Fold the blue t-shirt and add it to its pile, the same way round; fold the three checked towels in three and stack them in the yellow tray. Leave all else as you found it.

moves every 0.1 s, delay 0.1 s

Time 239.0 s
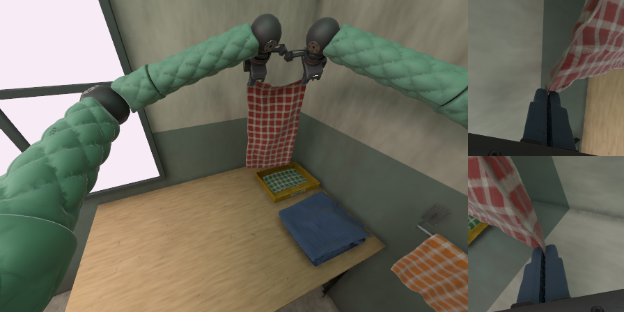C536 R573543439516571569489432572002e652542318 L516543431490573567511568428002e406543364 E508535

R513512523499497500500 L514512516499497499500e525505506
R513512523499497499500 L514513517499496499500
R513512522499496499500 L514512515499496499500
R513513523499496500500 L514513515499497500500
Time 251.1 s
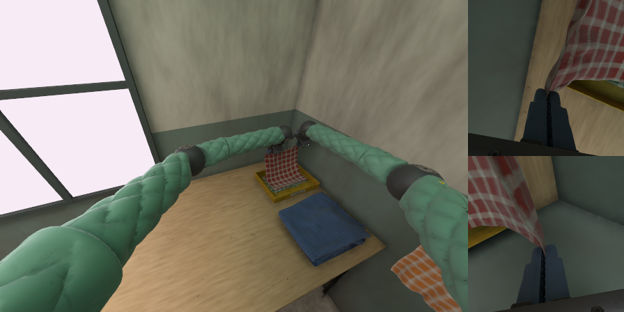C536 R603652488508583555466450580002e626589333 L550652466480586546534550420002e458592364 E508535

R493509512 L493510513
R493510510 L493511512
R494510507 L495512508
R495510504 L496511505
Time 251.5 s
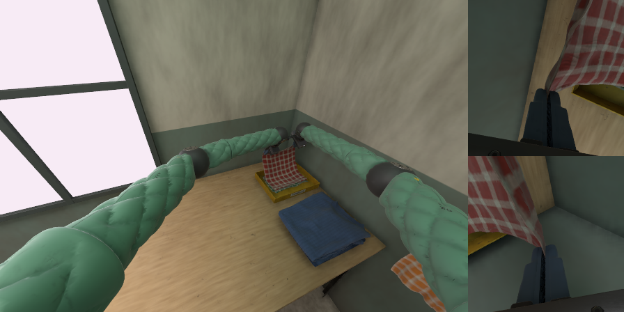C536 R601658495508583555466450580002e615591338 L547658472480586546534550420002e462594363 E508535

R497505501 L497507501
hold
hold
R499496497
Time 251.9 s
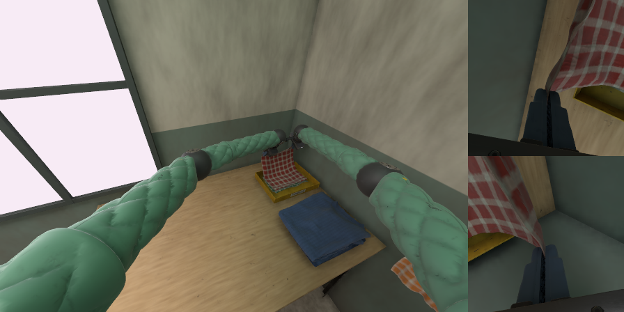C536 R600662496508583555466450580002e611592340 L547662474481586547534550420002e463595362 E508535

hold
R499502497 L499504499499500500500
R499510497 L499511499498499500500
R500516496499500499500 L499516497
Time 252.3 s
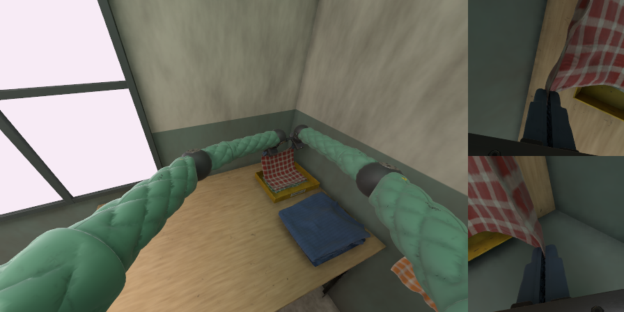C536 R600662497508583555466450580002e610593340 L547662474480587546534550420002e464595362 E508535

R500517494 L500517495499500499500
R500514492 L500516493
R502511490 L501514491e524506493
R502510487499500500500e479506506 L503513489
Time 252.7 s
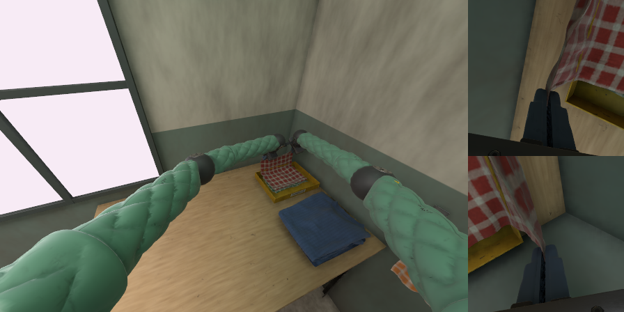C536 R600671495509583554466451580002e608596340 L547670473481588544534548419002e466599360 E508535

R503510485 L504511487499500499500
R504508484 L504511484
R505509482500500499500 L504510484
R505509482 L506510482
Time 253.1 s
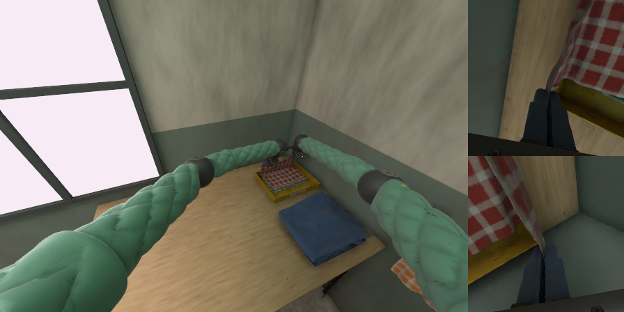C536 R603677490509584554466452581002e614598337 L549676468481588544534548419002e465602359 E508535

R506509482 L506510481499500500500
R506509481499500500500 L506510481
R506509480 L506510481
R506509481 L506510481
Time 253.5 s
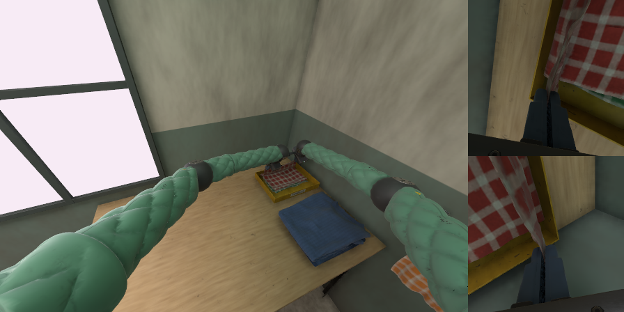C536 R605682484510584553466453581002e622601332 L552681461481588543535547419002e464606358 E508535

R505509483 L505510482
R505510483 L505510483
R505511483 L505510484499500499500
R505510483499500500500 L505510484
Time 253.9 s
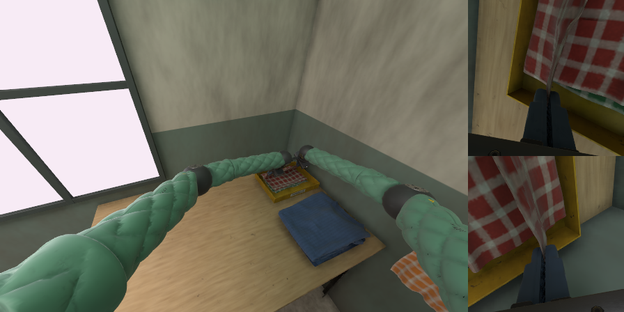C536 R608687477510584553465453581002e629604327 L555687454481588543534547419002e463610357 E508535

R504509484e495507500 L505511484e516506494
R504510483 L505511483
R505509484 L505509484
R506510483499500499500 L505510484499500500500
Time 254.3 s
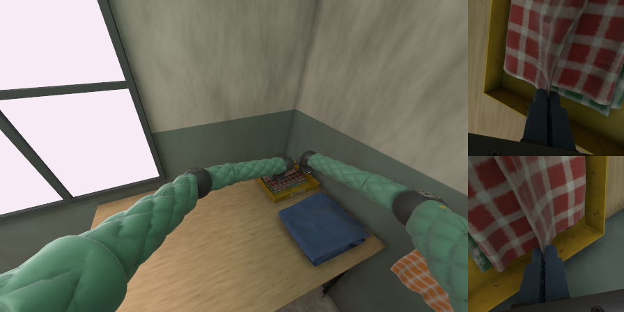C536 R611692470510585552466453582002e634605323 L557692448482589542535546418002e463612356 E508535

R505510483 L505510484
R505509484 L505509484
R503508486 L504509485
R503505489 L503506489
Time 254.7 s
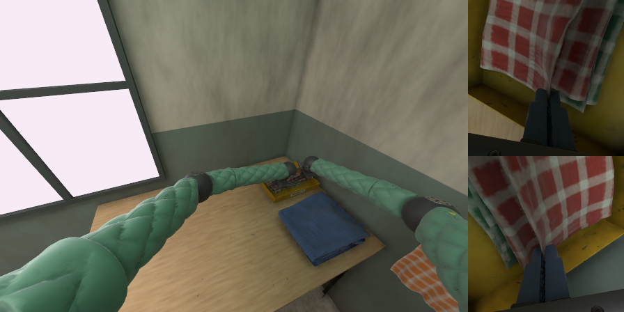C536 R614697464510585552465454582002e639607318 L560697441482589542535546418002e463616355 E508535

R502503492 L502503492
R500501495
hold
hold
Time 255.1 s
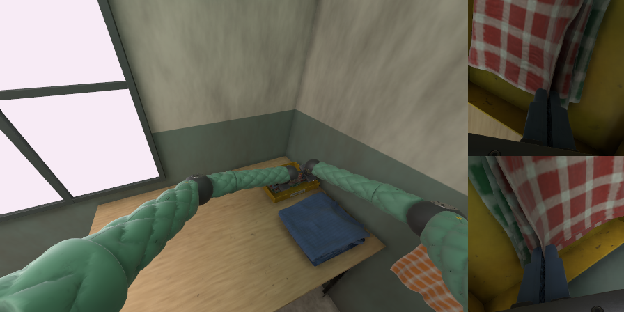C536 R615700461510585552465454582002e641608316 L561699438482589542535546418002e464618354 E508535

hold
hold
R499496497500500500512 L499498497500500499512
R499495496500500500526 L500497496500500499526
R499494497 L500495497
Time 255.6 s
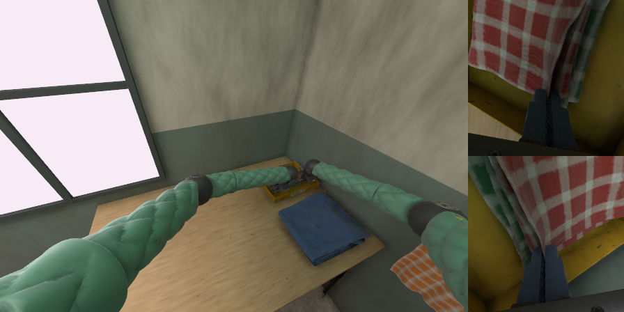C536 R615699460510585552465454582008e641608316 L561699438482589542535545418014e463618354 E508535

R499494497 L500494497
R500494497 L499494497
R500493496500500500504 L499494497500500500504
R500484493 L499486494
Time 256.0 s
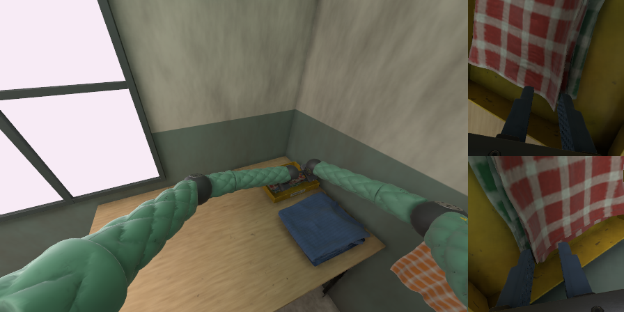C536 R615698460510585552465454582032e642608315 L562698437482589542535545418032e463617354 E508535

R500473489501500500500 L500476490501500500500
R498465487502500501500e511488495 L499469488e500489505
R497461486502500501504 L498465487502500501504
R494457487502499502500 L495463488502500501500
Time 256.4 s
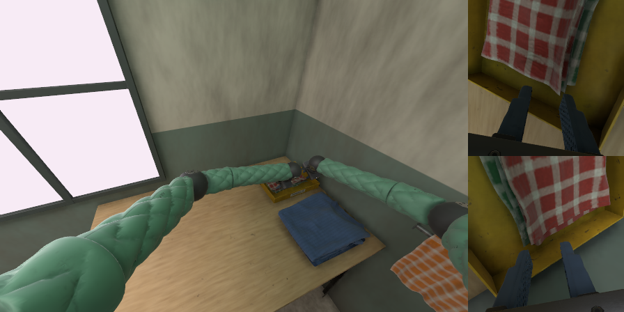C536 R615687455510584553466453581036e649603311 L562688433482589543535546419036e459615356 E508535

R490458488502499502500 L493462488502500501500
R488458488502500502500 L491462489502500501500
R486461488502500501500 L490464488502500501500
R486468487502500501500 L487467489502500501500e491488506
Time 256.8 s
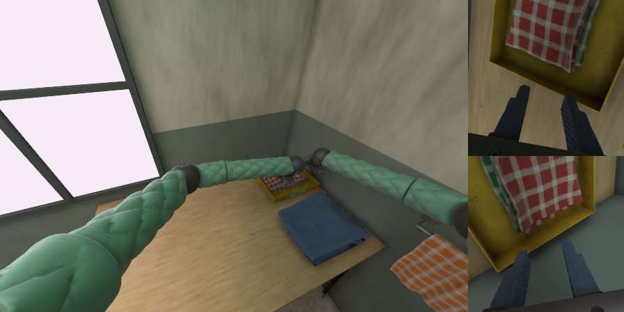C536 R612669451507583556467449579036e657597306 L559673429481587546534550420036e452609359 E508535

R484474486502501502500e504494499 L486470489502500501500e491488505
R484478484503503502500 L485476490503501501500e489491504
R483480483503504501500 L484479489503503501500
R482482482503505500500 L482482489503505501500
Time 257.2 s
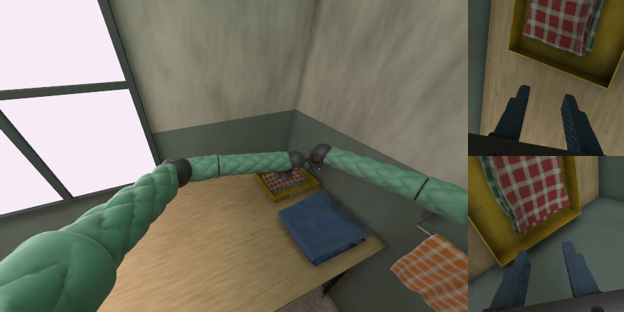C536 R605659445507581559470445578036e662593302 L554661424481585550532553422036e444604362 E508535

R480482482503505500500 L480482489503506501500
R478483481503505501500 L479483489503506500500
R477484480503505501500 L477483489503505500500
R476484479504506501500 L476483488504505500500
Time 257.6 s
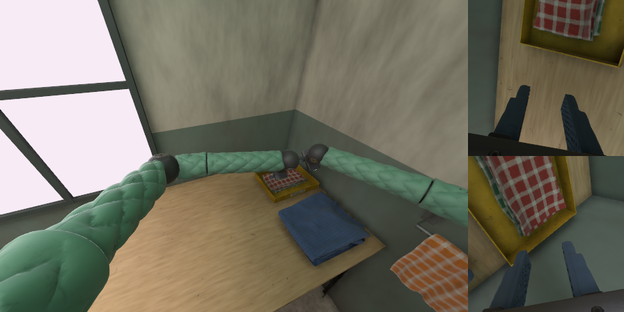C536 R598652437511578562476442578036e664592300 L546654420484582555525557422036e432601363 E508535

R475485478503506501500 L475484487504506501500
R473486477503505501500 L473485486503506501500
R473487477503505500500 L472485486503506501500e471491498
R472488477503505500500 L471486486503506500500e470491497
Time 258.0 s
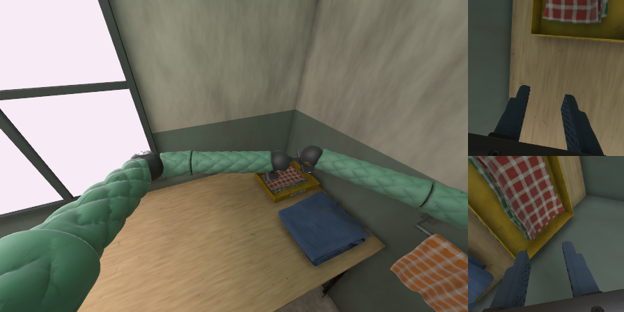C536 R587646428515575565483437576036e665594299 L536648414488579561518562423036e418598362 E508535

R469487476503505501500 L469487486503505500500e468493495
R467489474503505501500 L467488485503505501500e466495493
R467489473503505501500 L466488485504506501500e466493492
R465491472503506501500 L464490484504506501500
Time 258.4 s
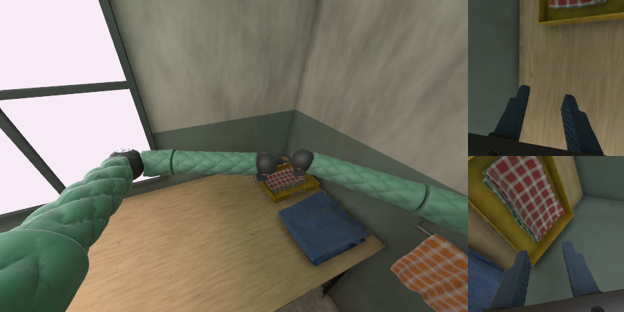C536 R575642417519572567490434574036e663596300 L523643408493575565511566425036e403594360 E508535

R465491472503506500500 L463491483503506500500
R463493471503505500500e483510516 L462492483503506500500
R462494470504505501500e481509517 L461493483503505501500
R460494469504505501500e477513518 L459494482503505501500
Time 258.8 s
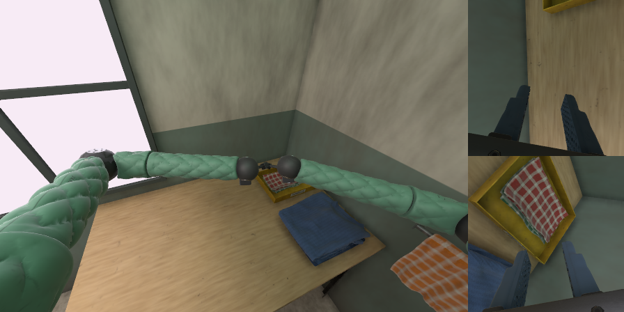C536 R561639405523569568497430571036e659600305 L508639401499572570504570428036e385590354 E508535

R460495469503505500500 L459494482503506501500
R462496470502505500500 L460496483503506500500
R466498473502505501500 L465498485503504500500
R474499480502504501500 L473498488502503501500e473494483
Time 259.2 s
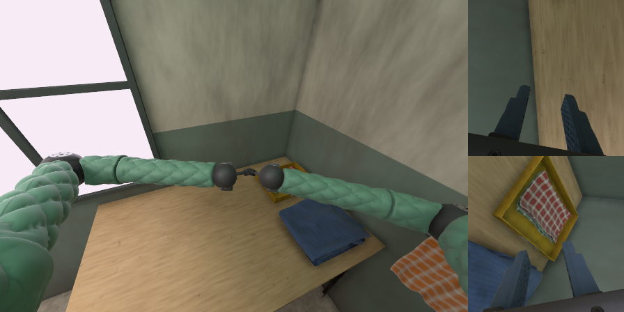C536 R545637393528566570503427568036e650605312 L491638394504569573497573431036e367587344 E508535

R484499487 L484498492501502501500
R495499494501501500500 L494498497501501500500
R501499497
L502499498
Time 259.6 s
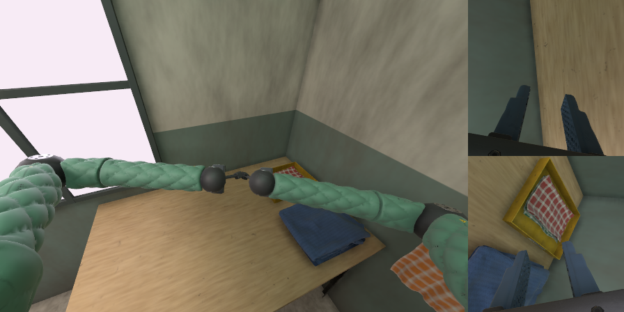C536 R539637388530565570505426567036e644609316 L485637392506567574495574433036e358585338 E508535

hold
hold
hold
hold
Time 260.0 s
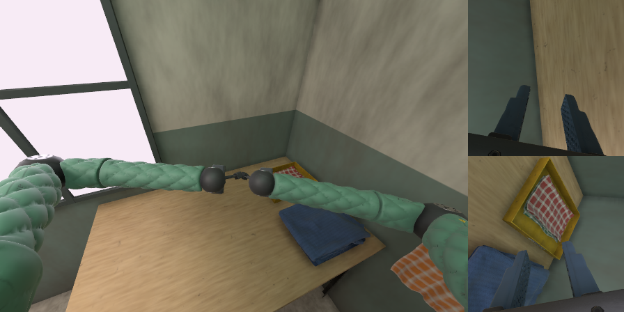C536 R539637388530565570505426567036e644609316 L485638392506567574495574433036e358585338 E508535

R502499499 L503499499
hold
hold
hold
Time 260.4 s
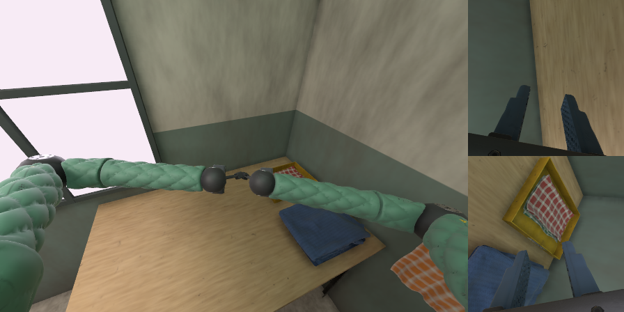C536 R539637388530565570505426567036e644609316 L486638392506567574495574433036e358586338 E508535

hold
L500498498 B498500496
B491500484
B481501466
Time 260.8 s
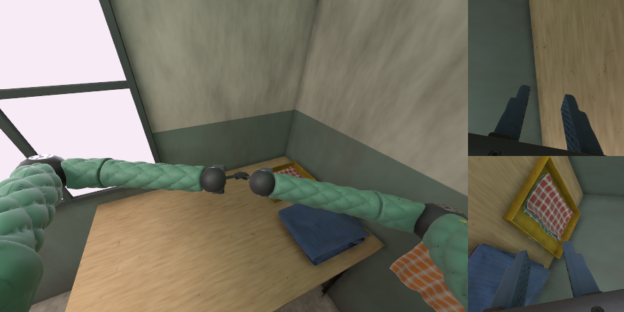C536 R539638388530565570505426567036e644609316 L485638391506567574496574433036e358585337 E508535

B472502450
B466502441
B463502436
B464502437
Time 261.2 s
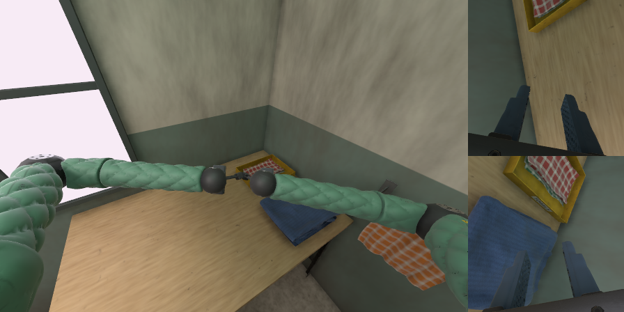C536 R540637386530565570505426567036e642609320 L486637390506567574495574433036e355585336 E508535

B470501447
B477501459
B488500477
B495497487
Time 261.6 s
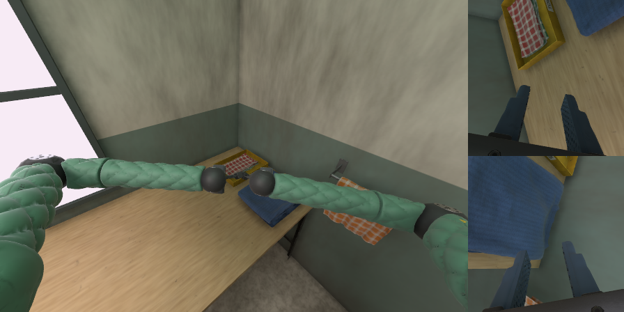C536 R539637389529565570505426567036e642610320 L485637393506567574495574433036e356586340 E508535

B496489485
B492477472
B488466459
B483456447
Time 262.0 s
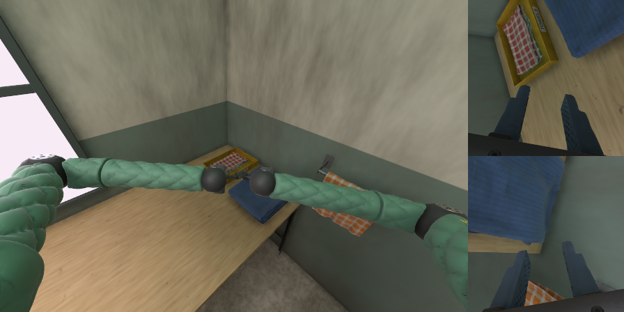C536 R542638387530565570504426567036e645609316 L488639391506568573496574432036e359585334 E508535

B480450439
B479445433
L497499499 B478443430
B479447434
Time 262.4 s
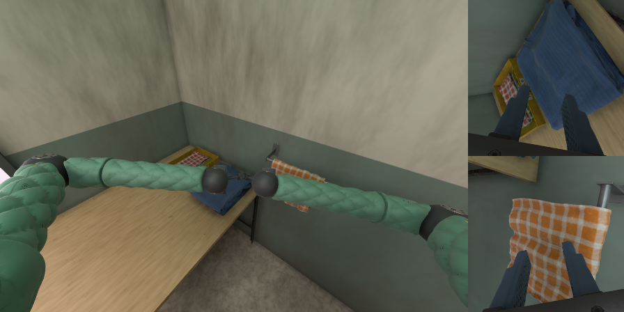C536 R540637386529565570506426566036e639609319 L487637390506567574495574433036e352585337 E508535

B481452439
B484458446
B488468459
B492478473
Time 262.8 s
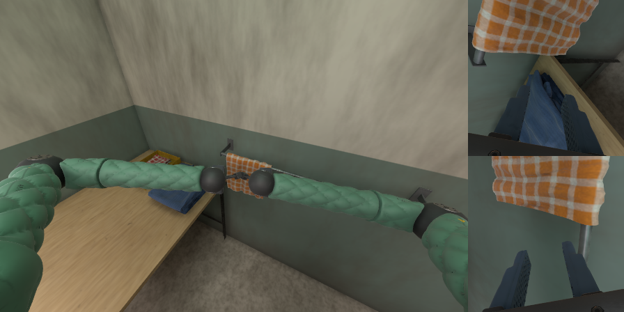C536 R538637388529565570505426567036e638609319 L484638392506567574495574433036e352585337 E508535

B496490488
hold
hold
hold
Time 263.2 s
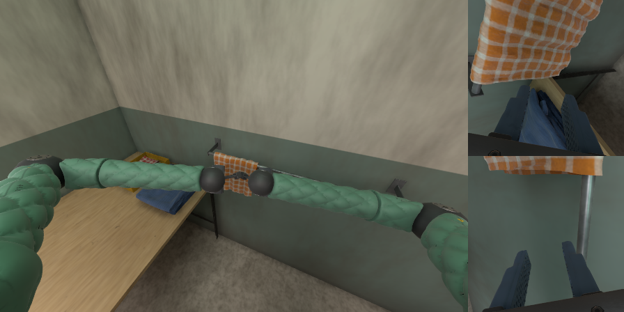C536 R538637388529565570505426567036e642609317 L484638392506567574496574433036e356585338 E508535

hold
hold
hold
hold
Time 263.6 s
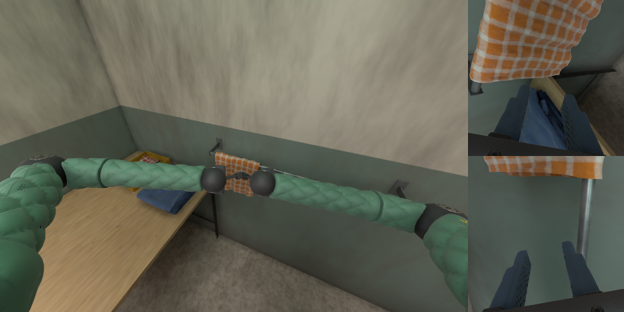C536 R540637388530565570505426567036e644609315 L486638392506567574495574433036e359586338 E508535

hold
hold
R498503499502500500500 L499503500502500500500
R496508498505501499500 L498508501505500499500
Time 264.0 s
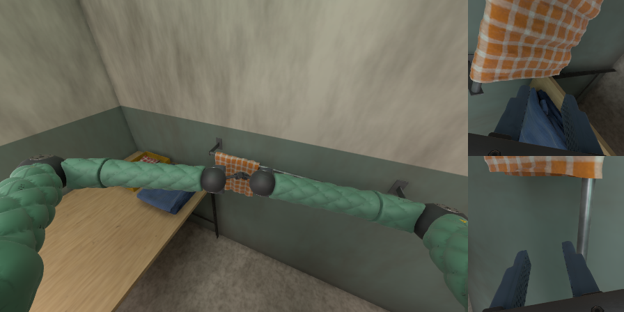C536 R539637388530565570505426567036e644609316 L486638392506567574496574433036e358586338 E508535

R493517497509502498500 L497517503509501499500
R490523497512502498500 L495523506512501499500
R488529497514503498500 L493529508515501498500
R487530499516503497500 L492530509516501498500e496524489
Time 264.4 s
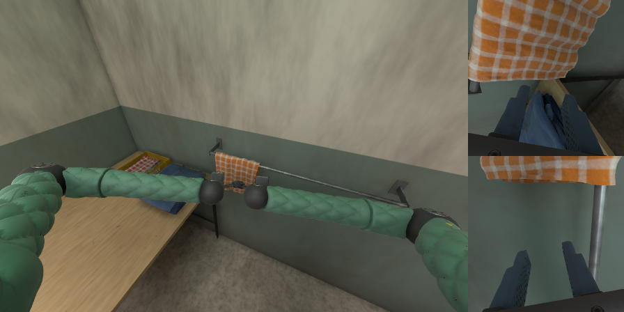C536 R536646388533554578505417555036e640615316 L484646394508556583496583444036e357591336 E508535

R487531500517503497500 L492531509517502498500e499523490
R488530500517503497500 L493531510517502498500e501524491
R489530500517503497500e477521504 L494531510517502498500e504526491
R490528501516503498500e476519504 L494528510517501498500e506526493
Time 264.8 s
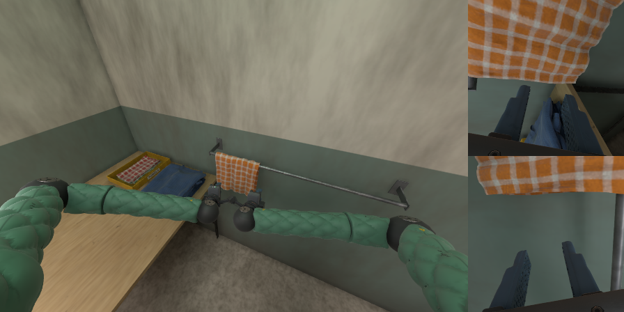C536 R530660388539532587503406533036e632625316 L480660399511534593498594466036e356602330 E508535

R490528502516503498500e474520503 L494529510517501498500e509526494
R490527503516503497500e472522501 L495528511517501498500e511525496
R491525503517503497500e472532492 L495526511517502498500e513524498
R491525503517503497500e472542482 L495526511517502498500e515524499
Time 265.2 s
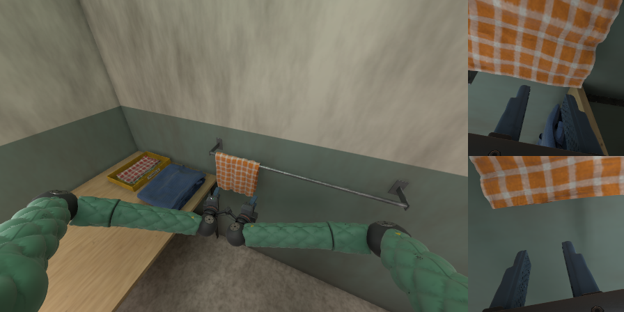C536 R526672389544508590501400509036e622633317 L478673404513509599500600491036e358612327 E508535

R492524503516503496500e472543477 L495524511516501496500e518525500
R492523504515502495500e471540477 L496524511516501495500e521526500
R493523506515501494500e470537477 L496524512515500494500e524526501
R495520508514501494500e471532480 L497522512514500494500e525524503
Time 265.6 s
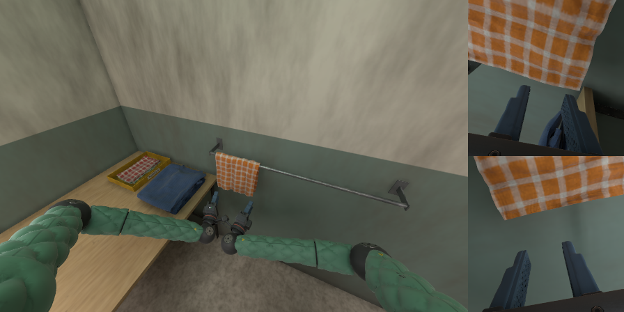C536 R522683392547485587495401485036e611650308 L475685410515485598506599515036e365622326 E508535

R497512504509501496500e480520488 L499513507509500496500
R499504501 L500503502
R501498499
hold
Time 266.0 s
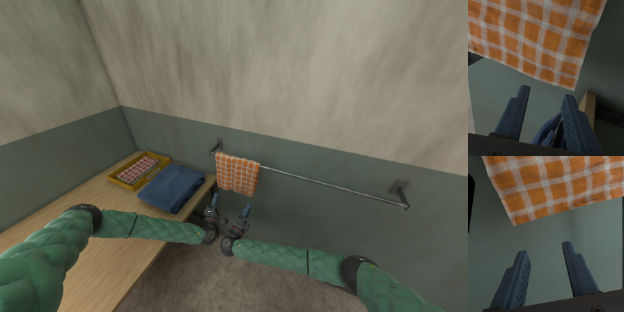C536 R520688393547473584490404475036e604659301 L474690412514474595510596525036e371628327 E508535

hold
hold
R502499500 L501499500
R503499500 L502499500
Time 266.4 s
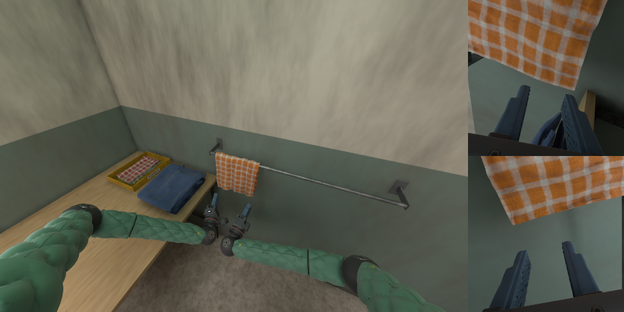C536 R521687394547473584490404475036e604659302 L474690412514474596510596525036e371628327 E508535

L502498500
hold
R501499499
hold
R500501501502500499500 L500501500502500499500
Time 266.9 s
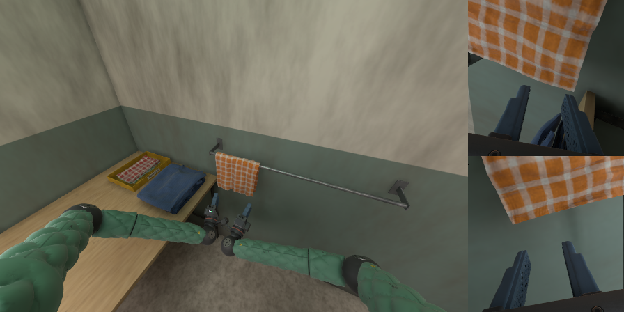C536 R521688394547473584490404475036e605659302 L475690413514474596510596525036e371629327 E508535

R498509505507501497500e480511496 L499510506507501497500
R497516510512502495500e468520490 L498518511512501495500
R497520512515502494500e461523488 L498521514515501494500
R498519514515502494500e457521489 L498521515515500493500
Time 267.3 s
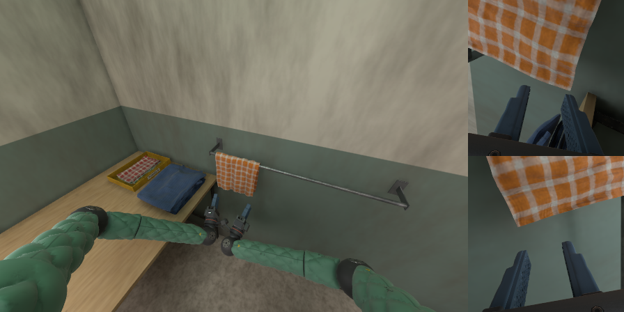C536 R520691397547464580486407466036e599663300 L474694416514465593514593533036e376633328 E508535

R499517513513501495500e457515494 L498518514513500494500
R499513511511501496500e462507502 L499514512511500495500
R500508507508501497500e470503504 L500509508508500496500
R500504504505500498500e477503502 L501505504505500498500
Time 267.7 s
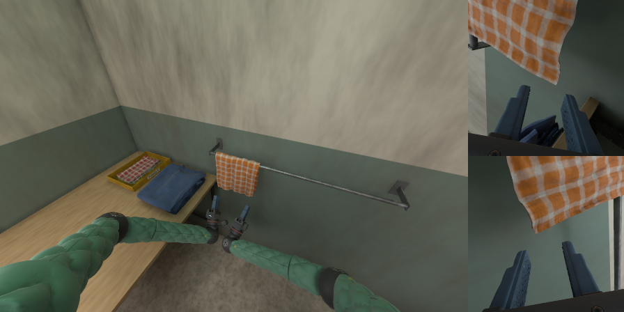C536 R519699402545445570478417449036e583669296 L473702422510446583522583551036e391643328 E508535

R501500501502500499500 L500500501
hold
R500499498500500500500 L501498498500500500500
hold
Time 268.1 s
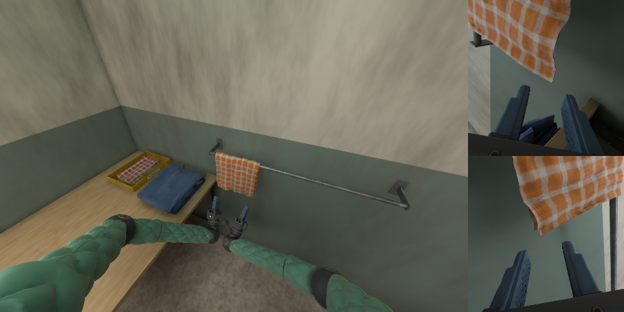C536 R519701404544441567476420445036e579670296 L473704423509442581524580555036e395645328 E508535

R501498500 L501498500
R502497502 L501497502
R503496503 L502495504
R503493506 L504493507
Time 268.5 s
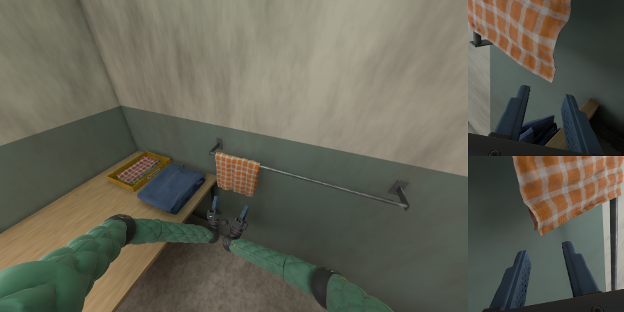C536 R519701404544441567476420445036e579670296 L473704423509442581524580555036e395645329 E508535

R504491509 L505491510
R505490511 L506489512
R505489512 L506489512
R505488512 L506489513500499499500
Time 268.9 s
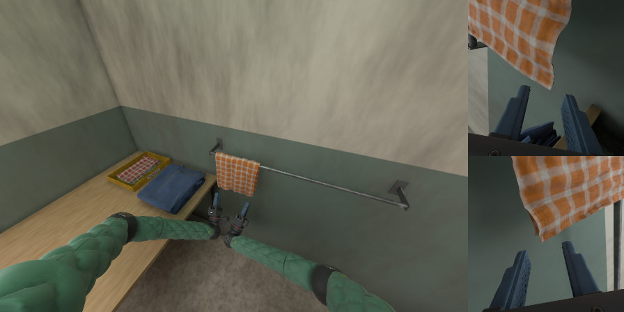C536 R521698408544441567476420445036e580668298 L474701428509442581524580555036e397644330 E508535

R505488512 L506488513
R505489512 L506488513
R505489511500500500497 L505488512
R504489510 L505489511
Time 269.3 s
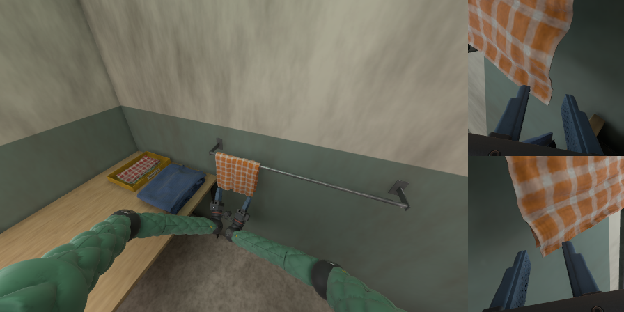C536 R522694414544441567476420445036e580666301 L477697434508442581524580555036e399642332 E508535

R504490509 L505491510
R503493506 L504494507
R503496503 L503495504e511499505
hold
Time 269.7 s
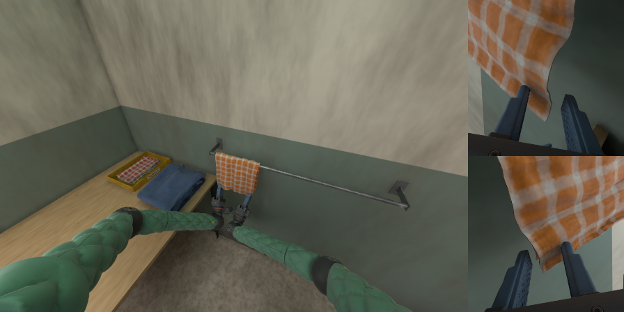C536 R524691418544441567476420445033e581664303 L478694439508442581524580555036e400641334 E508535

R501498499
R500498499501500500490 L501498498500500500487
hold
R500498499500500500500
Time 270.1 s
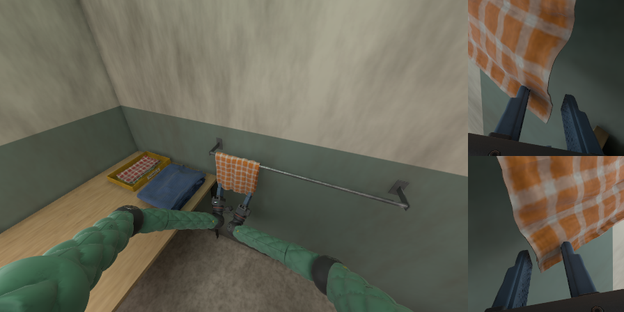C536 R524690418544440567476420445033e580664303 L478693439508442581524580555036e401640335 E508535

R501498499500500500497
R501498498500500500490
L501498499501500500490
R501498499500500500497
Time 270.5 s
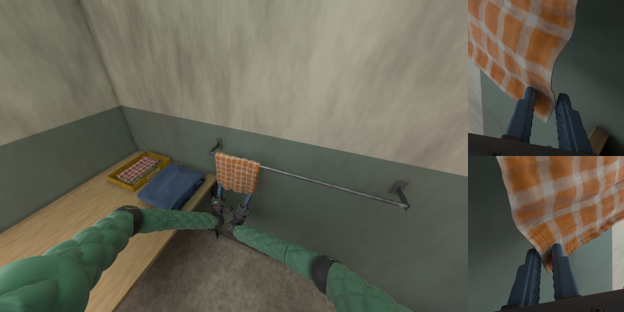C536 R524690418544440567476420445013e581664303 L478694439508442581524580555023e401640335 E508535

hold
hold
R500498498500500500495 L500498499500500500487
R500498498500500500495
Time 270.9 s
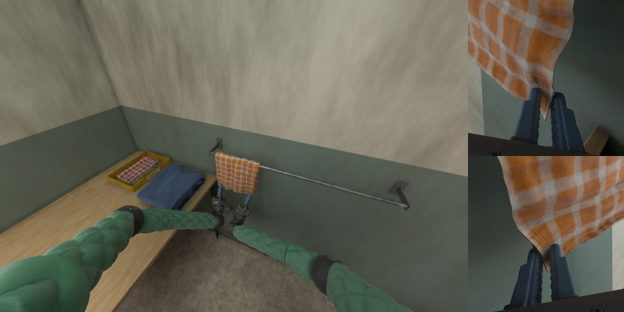C536 R524690418544440567476420445010e581664303 L478694439508441580524579556013e401640335 E508535

hold
hold
hold
hold
